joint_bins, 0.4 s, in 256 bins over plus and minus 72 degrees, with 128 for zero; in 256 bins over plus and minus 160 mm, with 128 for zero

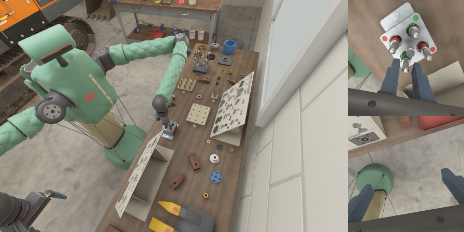R joints 27 103 -7 119 -70 101 -152, 507 -580 359, 0 0 -100, 0 -100 0, 110. L joints 95 36 -96 120 92 -85 132, 630 35 122, 0 0 -100, 74 -67 0, 21. Torso joints 650. Base. Camera 968 -386 984, -30 48 -83, 90 42 -8

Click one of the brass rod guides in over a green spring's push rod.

128 128 128 128 128 128 128 255 131 129 131 128 132 125 127 48 128 128 128 128
